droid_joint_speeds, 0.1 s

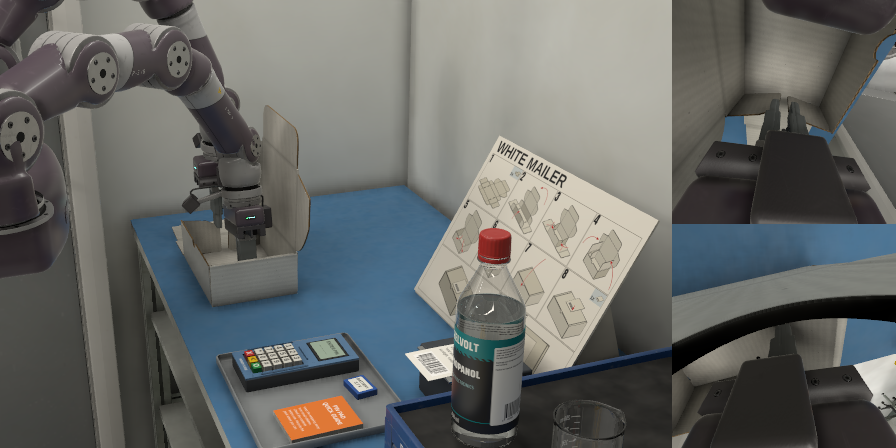R joints -41 74 8 59 -10 46 48, 448 108 809, 0 -17 -99, 0 -99 17, 0. L joints 11 37 41 80 -1 22 -100, 447 266 853, 1 1 -100, -100 0 -1, 15. Torso joints 761. Base. Camera 71 -1364 1494, 32 87 -37, 94 -35 -1

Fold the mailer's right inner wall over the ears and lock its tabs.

[0.12, -0.10, 0.12, 0.18, -0.06, -0.21, -0.05, 1.00, 0.00, 0.00, 0.00, 0.00, 0.00, 0.00, 0.00, 0.81, 0.000, 0.000, 0.000, 0.00]
